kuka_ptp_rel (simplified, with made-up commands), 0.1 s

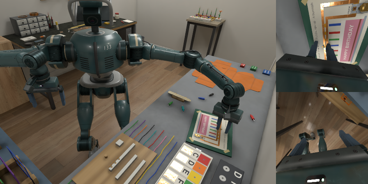R joints 106 55 -88 122 -74 98 -112, 362 -205 132, 0 0 -100, 0 -100 0, 110. L joints 88 66 -90 58 88 -84 -59, 498 577 22, 6 4 -100, -77 -64 -8, 29. Torso joints 265. Base. Camera 1031 80 635, -81 13 -57, 14 99 3

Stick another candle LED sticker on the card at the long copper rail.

R: PTP_REL {A1 0.02, A2 0.18, A3 0.04, A4 0.15, A5 0.01, A6 -0.02, A7 -0.02}
L: PTP_REL {A1 0.40, A2 0.32, A3 0.17, A4 0.61, A5 -0.14, A6 -0.46, A7 0.27}
L: GRIP(38.0)
